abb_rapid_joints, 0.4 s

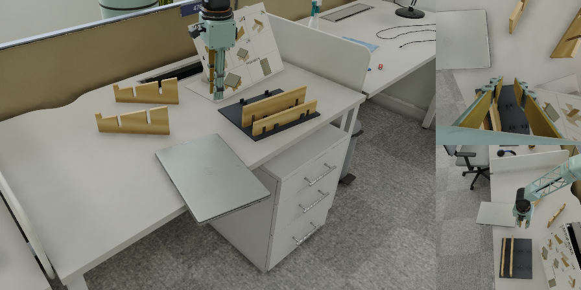R joints 11 53 83 -1 43 -78, 915 -182 136, 0 -1 -100, -93 38 0, 34. Torso joints 157. Camera 1741 -855 718, -61 51 -61, 63 77 0
MoveAbsJ [11.4,53.4,83.5,-1.0,43.0,-78.4], vmax, fine, tool0;
g_MoveTo 34.3;
Set_torso [156.5];

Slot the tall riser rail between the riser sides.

MoveAbsJ [5.7,55.8,78.0,0.2,45.6,-81.3], vmax, fine, tool0;
